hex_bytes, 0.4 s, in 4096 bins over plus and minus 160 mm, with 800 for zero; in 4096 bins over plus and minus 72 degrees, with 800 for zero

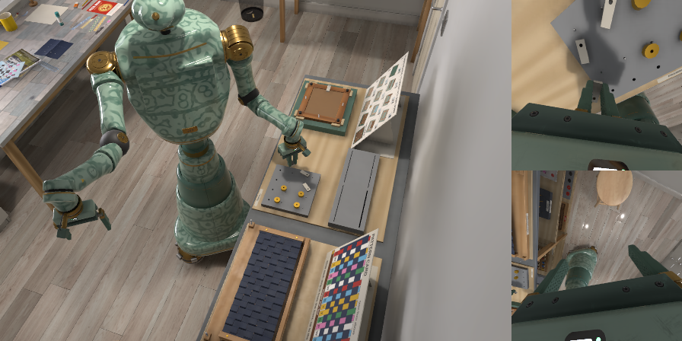R -576 1109 659, 1 100 1, -97 1 -24, 110. L 73 1427 1156, 0 100 -2, -90 0 -44, 15. Base. Camera 1510, -5 79 62, 100 6 0

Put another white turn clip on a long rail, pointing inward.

80080080080080080000040E46C74E7FC7F56BEED7800800800
